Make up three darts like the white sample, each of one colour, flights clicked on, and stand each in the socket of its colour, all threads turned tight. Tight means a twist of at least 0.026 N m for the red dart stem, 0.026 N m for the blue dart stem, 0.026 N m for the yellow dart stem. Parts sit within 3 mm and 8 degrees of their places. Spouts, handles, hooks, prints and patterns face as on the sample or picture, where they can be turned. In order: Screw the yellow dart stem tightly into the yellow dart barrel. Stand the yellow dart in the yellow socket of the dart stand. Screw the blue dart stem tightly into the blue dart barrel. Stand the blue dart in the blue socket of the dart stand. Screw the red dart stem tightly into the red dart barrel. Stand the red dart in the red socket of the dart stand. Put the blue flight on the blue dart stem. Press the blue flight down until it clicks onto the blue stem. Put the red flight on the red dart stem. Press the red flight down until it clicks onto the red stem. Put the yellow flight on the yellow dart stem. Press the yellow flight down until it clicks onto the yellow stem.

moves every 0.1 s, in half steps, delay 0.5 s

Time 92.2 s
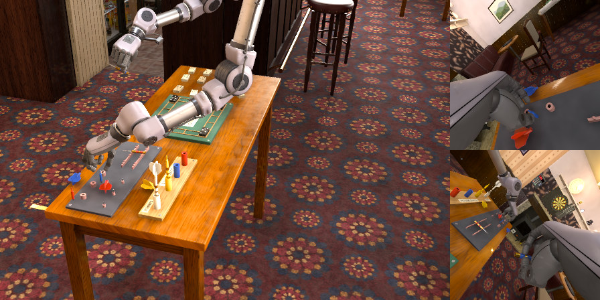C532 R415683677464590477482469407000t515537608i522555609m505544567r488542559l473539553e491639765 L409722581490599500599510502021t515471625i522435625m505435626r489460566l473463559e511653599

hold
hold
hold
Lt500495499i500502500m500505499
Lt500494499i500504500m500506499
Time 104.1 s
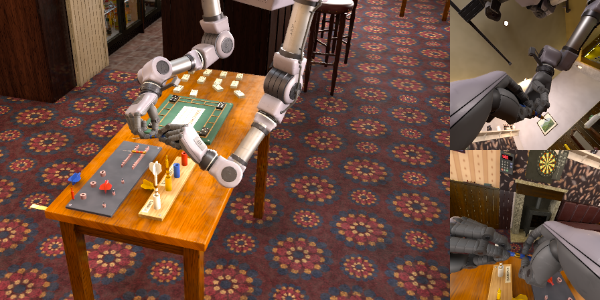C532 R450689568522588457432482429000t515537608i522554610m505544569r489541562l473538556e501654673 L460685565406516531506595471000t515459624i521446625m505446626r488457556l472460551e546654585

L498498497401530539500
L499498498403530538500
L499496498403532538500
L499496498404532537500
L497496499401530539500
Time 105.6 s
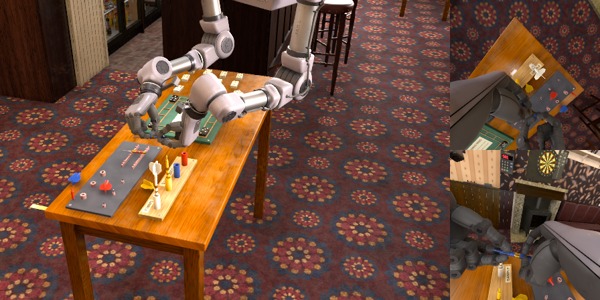C532 R450689568522588457433482428000t515537608i522554610m505544569r489541562l473538556e501654673 L459684564417537542467407518000t516458624i521446625m505446626r488457556l472460551e557655600

L498502501499500503500t500491497i500503499m500507497
Lt500493498i500502499m500506498
hold
Lm500506497
L500500500
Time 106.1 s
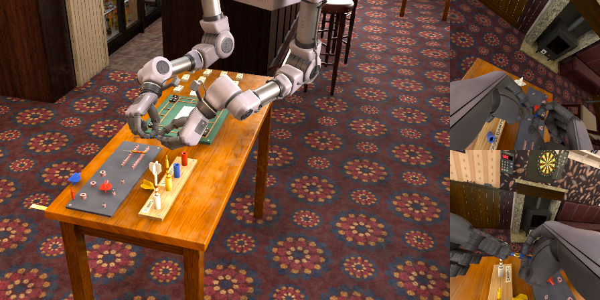C532 R450689568522588457432482428000t515537608i522554610m505544569r489541562l473538556e501654673 L460684564414540532503441581000t516459624i521446625m505446626r488457556l472460551e567652620

L498500501
hold
hold
hold
L500500500t499494498m500504498
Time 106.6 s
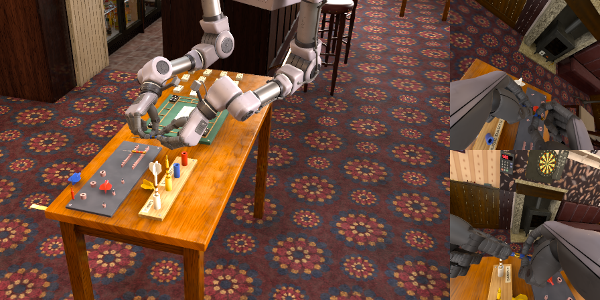C532 R450689568522588457432482429000t515537608i522554610m505544569r489541562l473538556e501654673 L460684565414539532504442581000t516459624i521446625m505447627r488457556l472460551e567652620

L502500499t500498499i500501500m500501499
L504500499t500501500i500499500m500499500
L506498498
L505498497t500501500i500499500
L505498497t500501500i500499500m500499500
L505498497t500503500i500497500m500497500
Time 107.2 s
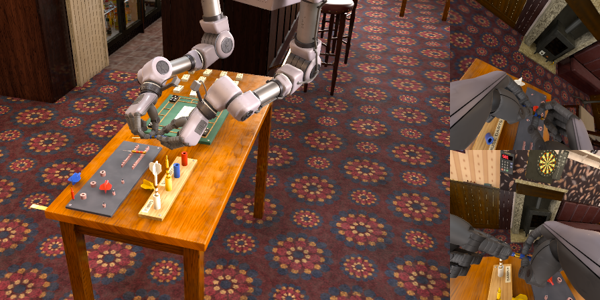C532 R450689568522588457432482429000t515537608i522554610m505544569r489541562l473538556e501654673 L460684565414539532503442581000t516459624i521446625m505447626r488457556l472460551e567652620

L506498498503498498500t499506500i501492500m500492499r500501503l500501502
L503498498522492490500t499508500i501491500m500491499r500501505l501502505
L498498497546486482500i501494500m500494499r500501505l501502506
L496500493566480473500i500499501m500498500r500501505l500501505
L496502493582476465500r500501505l500500504
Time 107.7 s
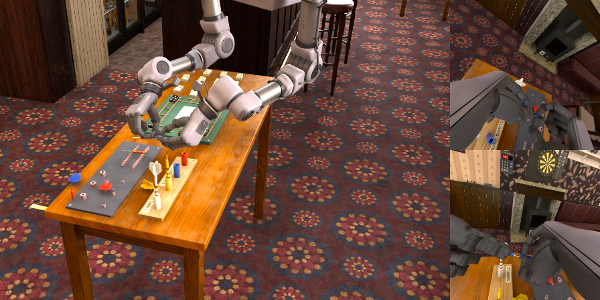C532 R450689568522588457432482429000t515537608i522554610m505544569r489541562l473538556e501654673 L461684564414539532503442581002t516461625i521444625m505445627r488457556l472460551e568652620

L497502495592472461500i500501500m500501500r500501504
L498502494593472460500
L499504496591474460500
L499504496591472460500
L499506498591472460500
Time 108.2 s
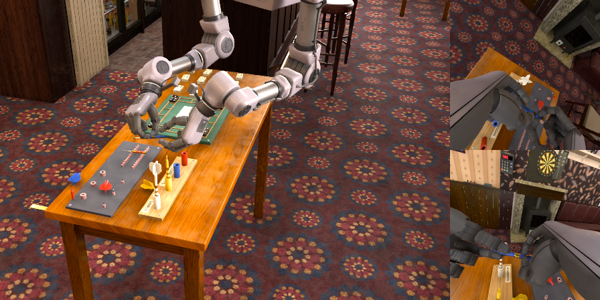C532 R450689568522588457432482429000t515537608i522554610m505544569r489541562l473538556e501654673 L461684564415539535488421560019t515469625i522436625m505436625r488459562l473462557e564654612

L500506500591472460500
L500504500589472461500
L500504500589470461500
L501506502589472461500
L502506503590472458500
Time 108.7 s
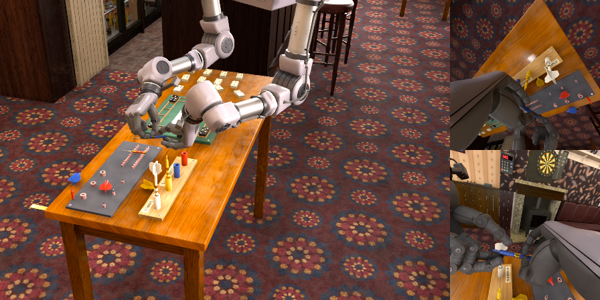C532 R450689568522588457432482429000t515537608i522554610m505544569r489541562l473538556e501654673 L461684563418535545451416477018t515470625i522437625m505437626r489459566l473462559e552654584

L501504504590472458500
L501504504588472459500
L502504506590472458500
L500502507586472460500
L500502507586472460500
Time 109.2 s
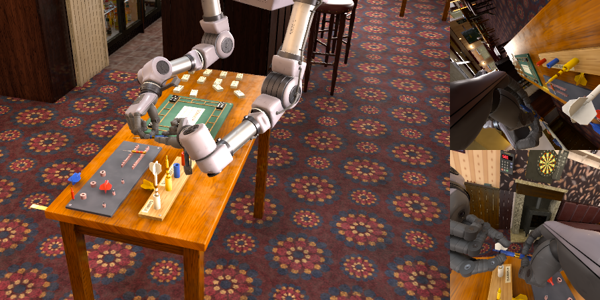C532 R450689568522588457432482429000t515537608i522554610m505544569r489541562l473538556e501654673 L461685563417526549446485417018t515470625i522437625m505437626r489459566l473462559e543650570

L500502507589472461500
L500500507591472460500
L500500507589472461500
L499498506589470461500
L499496506586472463500
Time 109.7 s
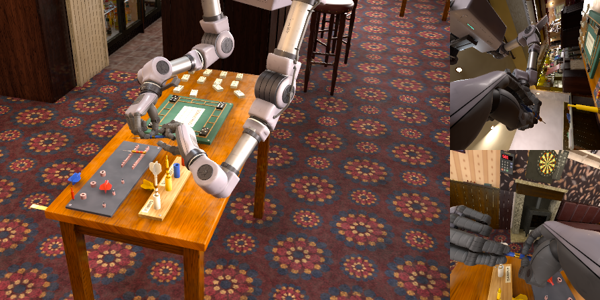C532 R450689568522588457432482429000t515537608i522554610m505544569r489541562l473538556e501654673 L461686564414520546479570431018t515470625i522437625m505437626r489459566l473462559e539649570

L501496504576474467500
L501496502557480474500
L500496500532488486500
L499496498509494496500
hold
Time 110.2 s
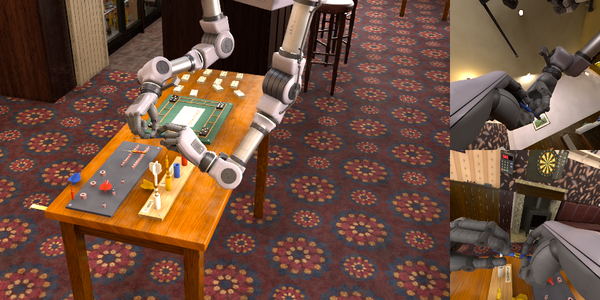C532 R450689568522588457433482428000t515537608i522554610m505544569r489541562l473538556e501654673 L460686565410518540522597506018t515470625i522437625m505437626r489459566l473462559e548654590

hold
L502500503498496501500t500497500i500501500m500502500
L503500505498494501500t500494500i500505500m500505500
Lm500505500
L498500501500498500500t500494500i500505500m500506500
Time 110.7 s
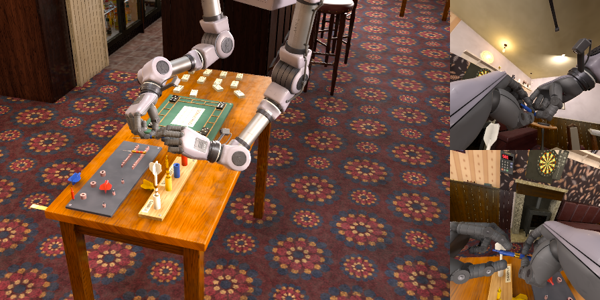C532 R450689568522588457433482428000t515537608i522554610m505544569r489541562l473538556e501654673 L460685565408519535535579550018t515470625i522437625m505437626r489459566l473462559e555654607

Lt500495500i500505500m500506500
Lt500495500i500505500m500506500
Rt503505498i500494496 Lt500494500i499505500m500503500
Lt500497499i500502500m500502499
Rt503507498i500493496m500500499r500500499l500501499 Lt500493497i500502499m500504497
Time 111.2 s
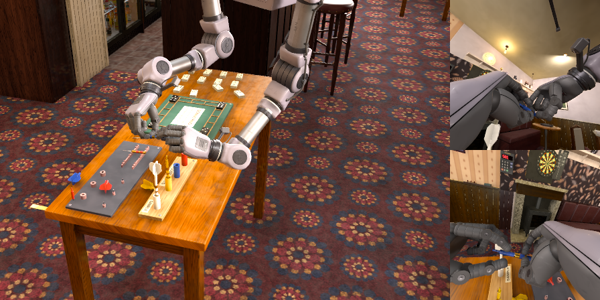C532 R450689568522588457433482428000t515537608i522554610m505544569r489541562l473538556e501654673 L461685566407519532533580551010t515465625i522440625m505441626r489459566l473462559e556654609

L500500500497502502500t500489496i500503498m500507496r500500497l500500497
Rt502508496i499492495m500500498r500500498 L500500500478508510500t501488495i500504497m500508496
L499502498453514519500i500504498r500500497
Rt502509496i499490494m500500498r500501499l500500499 L498502497429520527500t500493497i500502499m500506497r500500497l500500498
L499502496414526533500t499493498m500507497l500500498
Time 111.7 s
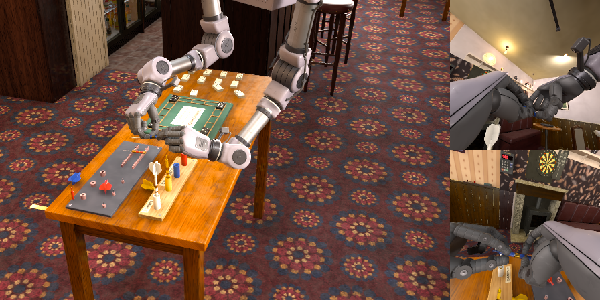C532 R450689568522588457433482428000t515537608i522554610m505544569r489541562l473538556e501654673 L460685566407518531533580551000t516461625i521446626m505445627r489459566l473462559e555654609

Rt503510495i499489493r500501499l500500498 L499502496407530537500t499491497i500503499r500500497l500500498
L499502496409530536500t499490497i500504499r500499497l500499498
Rt503512494i499488492m500501498r500500498 L499500496406530535500l500499498
L499500496404530537500m500507497r500499497l500499498
Rt503513493i499487491l500501499 L499500496407530537500r500499498l500499498
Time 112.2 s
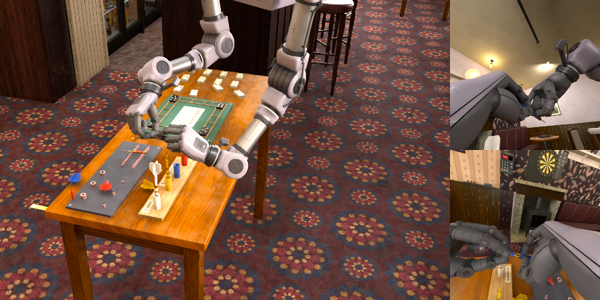C532 R450689568522588457433482429000t515537609i522554610m505544567r488541560l473539555e501654673 L460685566408517534525595520000t516458624i521447624m505446625r489459562l473462556e551655598

L497500495404532537500
Rt504514492i499486490m500500499r500501499l500501498 L498498497406532535500
L498498497409530536500
L499498498409528536500
L499496498409528536500
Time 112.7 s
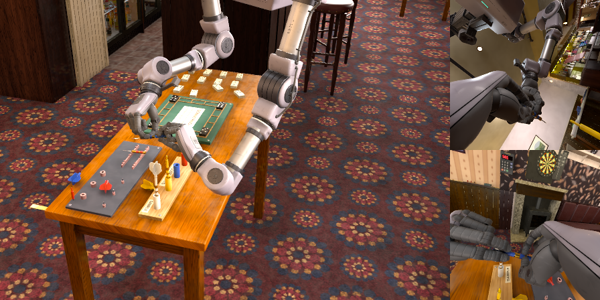C532 R450689568522588457432482429000t515537609i521554610m505545565r488542558l473539553e501654673 L460686565411519542488577438000t516459624i521447625m505446626r488458558l473461553e541651574

L499496498409530536500
L497496499409530536500
L498496501409528536500
L499496503410528538500
L499496503410530538500
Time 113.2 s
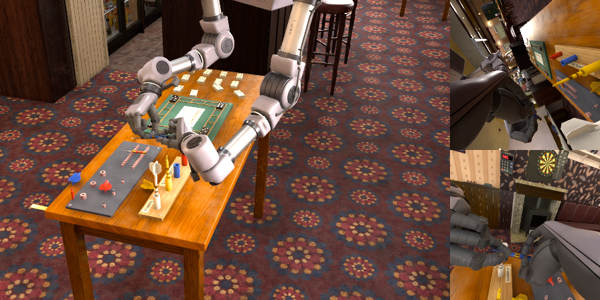C532 R450689568522588457433482428000t515537609i521554610m505545564r488543557l472540551e501654673 L460686564415528545452494413000t516459624i521447625m505446626r488458556l472460551e544651571

L499496503407530537500
L499496503405528538500t498490496i500503499r500499499l500499499
L501498504410528538500
L501498504408528539500
L501500504410526538500
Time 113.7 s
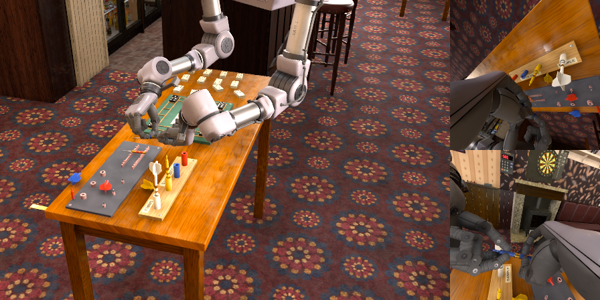C532 R450689568522588457433482428000t515537609i521554610m505545564r488543557l472540551e501654673 L459685564415535540451420467000t516459624i521447625m505446626r488458556l472460551e551654585

L503500505422522534500
L502502503441518527500
L500502500467508515500
L500502500490500507500
hold
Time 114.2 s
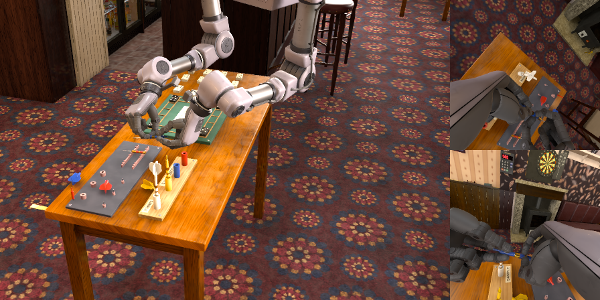C532 R450689568522588457433482428000t515538608i521554610m505545564r488543557l472540551e501654673 L459684564413536533485416552000t516459624i521447625m505446626r488457555l472459551e562654612

hold
L502500499500500500500t498493497i500502499m500506497
L503500498t499498499i500501500m500502499
L506498498t500501500i500499500m500499500
L506498498
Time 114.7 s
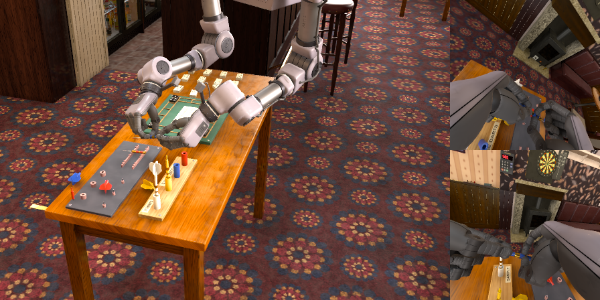C532 R450689568522588457433482429000t515538608i521554610m505545564r488543557l472540551e501654673 L459684565410533529508448585000t516459624i521447625m505446626r488457555l472459551e568651623

L508498497i500499500m500499500
L507498496t500501500i500499500
L507498496t500503500i500497500m500497499
L503498498504498499500t500507500i501492500m500493499r500501503l500501502
L502498499522494490500t499508500i501492500m500493499r500503506l501502505
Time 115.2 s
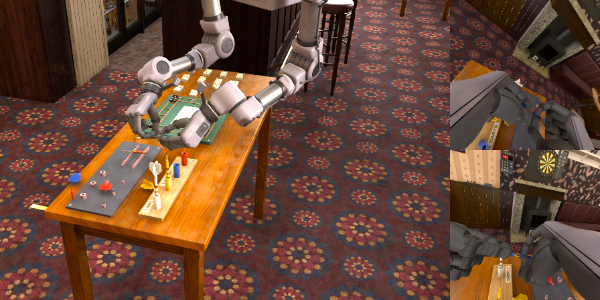C532 R450689568522588457432482428000t515537608i521554610m505545564r488543557l472540551e501654673 L460684565410533529508448585000t516460624i521447625m505445626r488457555l472459551e569651622

L499498498546486479500t499506500r500502507l501503506
L497500495568480469500r500502506l501502506
L497502495586474463500r500501505
L496502493591472460500l500500503
L497502495592472458500
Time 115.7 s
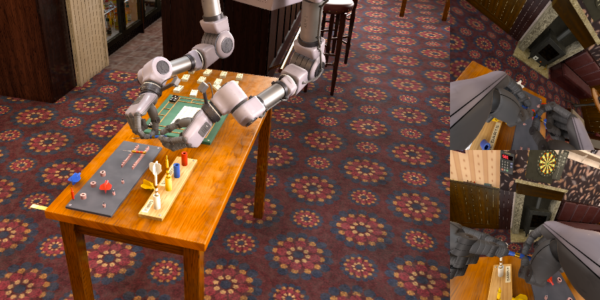C532 R450689568522588457433482429000t515538608i521554610m505545564r488543557l472540551e501654673 L461683564410533529507447584007t516464624i521443625m505441625r488457556l472460551e571651622

L498502497593474460500
L499504496593474460500
L501504497593474460500
L499504498595472459500
L500504500593472460500
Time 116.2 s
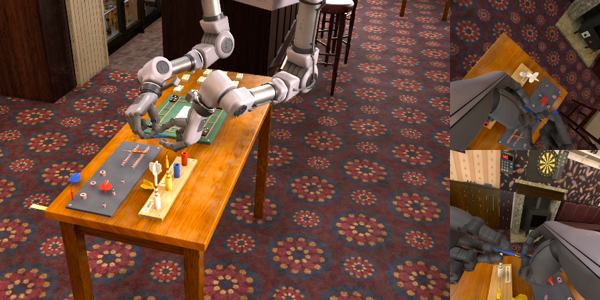C532 R450689568522588457432482429000t515538608i521554610m505545564r488543557l472540551e501654673 L461684563413537534475409534018t515469624i522437625m505436625r489460565l473463559e561655605

L500504500592472461500
Rt503513493m500500499r500500499 L501504502592472461500
L499504503593470460500
L499506503592470461500
L501506504592470461500
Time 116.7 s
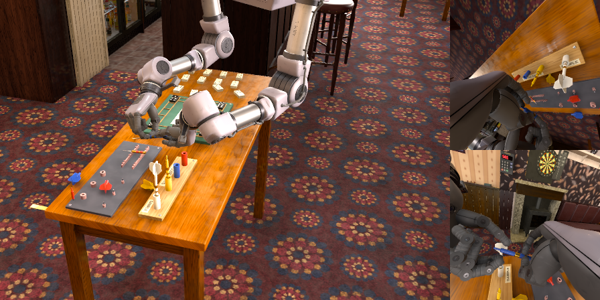C532 R450689568522588457432482429000t515538608i521554610m505545564r488543557l472540551e501654673 L461685563417535543446433449018t515469624i522437625m505436625r489460566l473462560e549653579

L502504506590470462500
L502502506591470460500
L502502506589472461500
L500502507592470461500
L500500507592470461500
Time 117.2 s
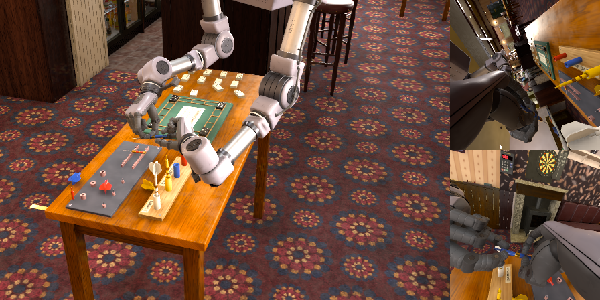C532 R450689568522588457432482429000t515538608i521554610m505545563r488543556l472540551e501654673 L460685564416526547456518412018t515469624i522437625m505436625r489460566l473462560e542649569

L500500507593470460500
L499498506592470458500
L499496506587470462500
L501496504575474468500
L499496503557478474500
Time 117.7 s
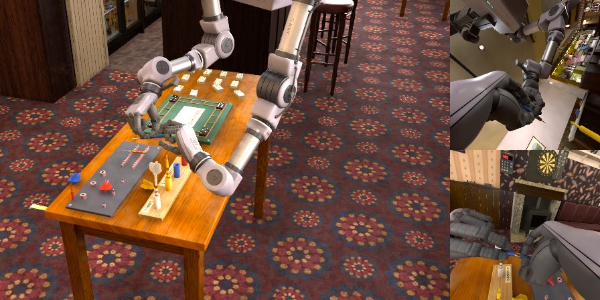C532 R450689568522588457433482428000t515538608i521554610m505545563r488543556l472540551e501654673 L461685564413520544492584447018t515469624i522437625m505436625r489460566l473462560e541651576

L499496498532486486500
L500498500511494495500
hold
hold
L501498502497498499500t500498500i500501500m500501500
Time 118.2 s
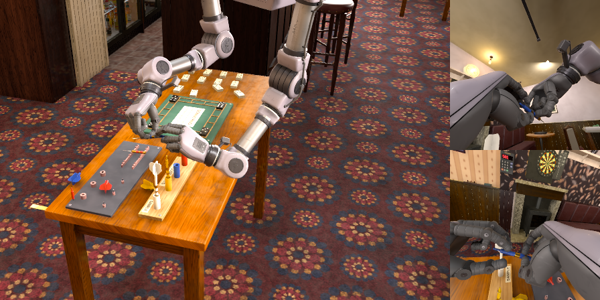C532 R450689568522588457433482428000t515538608i521554610m505545563r488543556l472540551e501654673 L460685566409519536533587536018t515469624i522437625m505436625r489460566l473462560e553655602

L501496502496498498500t500495500i500504500m500505500
hold
L497500499t500495500i500504500m500505500
Lt500496500i500504500m500505500
L498500501t500496500i500504500m500505500
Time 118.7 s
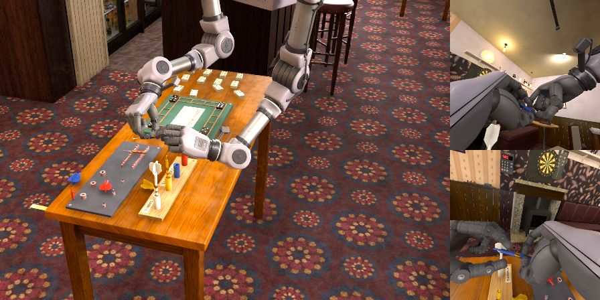C532 R450689568522588457433482428000t515538608i521554610m505545563r488543556l472540551e501654673 L460685565408520534536579550018t515469624i522437625m505436625r489460566l473462560e556654608

Lt500496500i500504500m500505500
Lt500496500i500504500m500501500
Rt504513494i499485489 Lt500501500i500504500
L500500500496500501500t500498499i500502500m500502499
L500502500478506510500t500494498i500501499m500505498l500500499
